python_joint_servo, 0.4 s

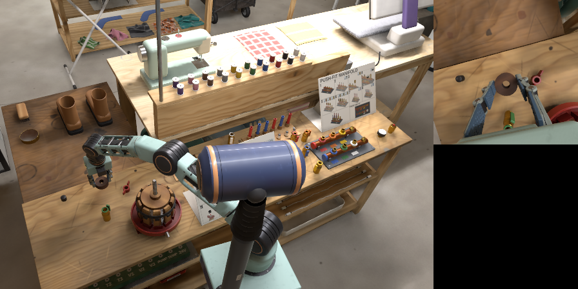R joints -36 68 11 49 -19 54 39, 601 445 97, 20 3 -98, 17 -98 0, 54. Torso joints 377. Base. Camera -443 394 1378, 63 -28 -72, -33 -94 8
arm.servo_j([-0.625, 1.183, 0.187, 0.863, -0.338, 0.945, 0.684])
arm.gripper.move(0.054)
torso.move(0.377)
base.move(0.000, 0.000, 0.000)

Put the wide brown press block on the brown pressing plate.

arm.servo_j([-0.555, 0.912, 0.253, 1.125, -0.348, 0.968, 0.630])
arm.gripper.move(0.044)
torso.move(0.376)
